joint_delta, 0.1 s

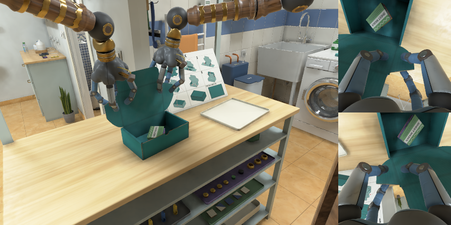R joints 48 62 -100 97 58 -70 14, 709 -159 1052, 19 16 -97, 75 61 25, 55, tips 0 -37 179, 37 0 179, 0 38 179, -37 0 179. L joints 33 79 -116 99 62 -57 48, 690 67 1051, 22 -12 -97, -85 47 -25, 55, tips 0 37 179, 37 0 179, 0 -38 179, -37 0 179. Torso joints 625. Base. Camera -68 329 1377, 75 -49 -44, -57 -82 -4

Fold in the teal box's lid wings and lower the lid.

R506472523503481474645499t500500500i500500500m500500500r500500500 L515469528503481468642501i500499501m500500500r501500500 B500500500
